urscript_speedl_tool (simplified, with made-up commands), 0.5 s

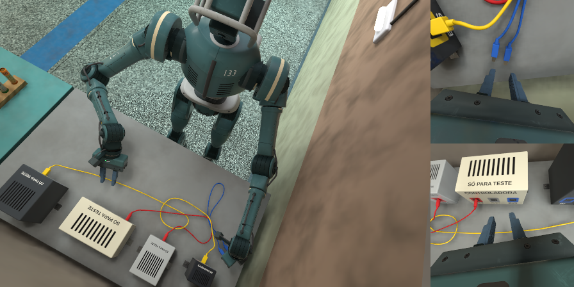R -241 943 208, -14 77 -62, -98 -1 22, 31. L 266 1038 -62, 15 97 -19, 78 0 62, 31. Base. Camera 1091, 17 91 38, 98 -18 0

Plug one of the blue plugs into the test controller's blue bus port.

right: speedl(in_tool([0.000, 0.000, 0.000, 0.00, 0.00, 0.00]), a=5)
right: rq_move(184)
left: speedl(in_tool([0.021, 0.007, 0.067, -0.03, 0.00, -0.12]), a=5)
left: rq_move(184)
set_base([0.000, 0.000, 0.000])
